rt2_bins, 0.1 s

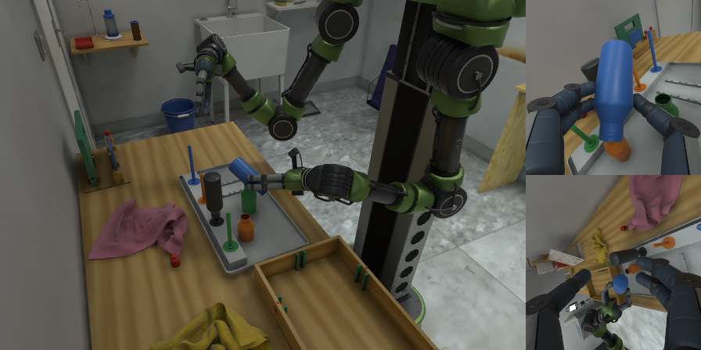R 530 -204 330, 42 64 -65, -21 -63 -75, 56, tips 0 -37 145, 12 36 147, -12 36 147. L 454 -3 175, 77 -61 -20, -62 -62 -48, 41, tips 0 29 145, 12 -29 146, -12 -28 146. Base. Camera 790 755 786, -35 -74 -58, -90 43 0

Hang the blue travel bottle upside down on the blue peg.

0 128 128 128 128 128 128 141 128 128 128 128 128 128 128 128 128 139 113 140 127 129 128 203 128 128 128 128 128 128 128 128 128 128 128 128
